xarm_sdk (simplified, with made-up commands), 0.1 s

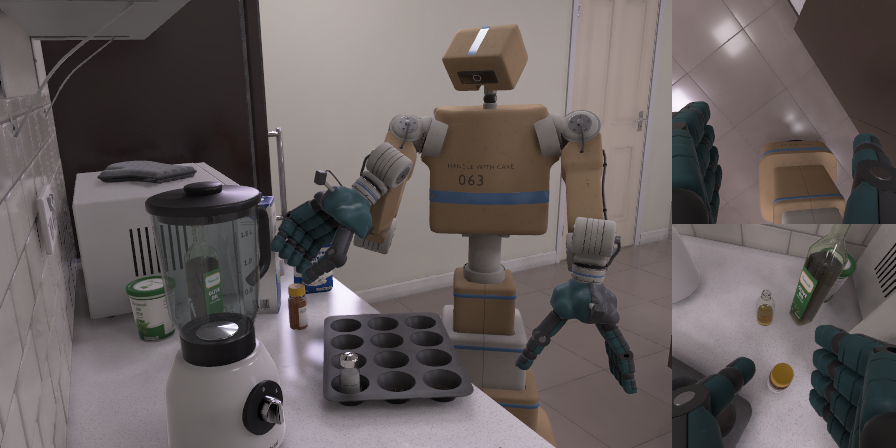R 671 -393 1053, 39 -63 -67, -76 -63 14, 67, tips 0 -48 180, 43 45 184, 14 45 184, -14 45 184, -43 45 184. L 609 148 829, 12 -9 -99, 1 -100 9, 156, tips 0 97 180, 43 -93 183, 14 -93 183, -14 -93 183, -43 -93 183. Camera 1676 -94 1409, -94 -21 -26, -21 98 -4
right.set_servo_cartesian([670.8, -392.9, 1052.8, 167.9, -46.5, -41.6])
right.set_gripper_position(362)
right.move_thumb(0.0, -47.8, 180.1)
right.move_index(42.7, 44.7, 183.6)
right.move_middle(14.2, 44.7, 183.6)
right.move_ring(-14.2, 44.7, 183.6)
right.move_little(-42.7, 44.7, 183.6)
left.set_servo_cartesian([609.4, 148.3, 828.8, 174.9, -7.0, 1.1])
left.set_gripper_position(850)
left.move_thumb(0.0, 96.6, 180.2)
left.move_index(42.7, -93.4, 183.4)
left.move_middle(14.2, -93.4, 183.4)
left.move_ring(-14.2, -93.4, 183.4)
left.move_little(-42.7, -93.4, 183.4)

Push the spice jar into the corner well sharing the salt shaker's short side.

right.set_servo_cartesian([676.0, -393.4, 1047.7, 168.0, -45.0, -42.1])
right.set_gripper_position(366)
right.move_thumb(0.0, -48.1, 180.2)
right.move_index(42.7, 45.1, 183.7)
right.move_middle(14.2, 45.1, 183.7)
right.move_ring(-14.2, 45.1, 183.7)
right.move_little(-42.7, 45.1, 183.7)
left.set_servo_cartesian([609.4, 148.3, 828.1, 174.9, -6.9, 1.0])
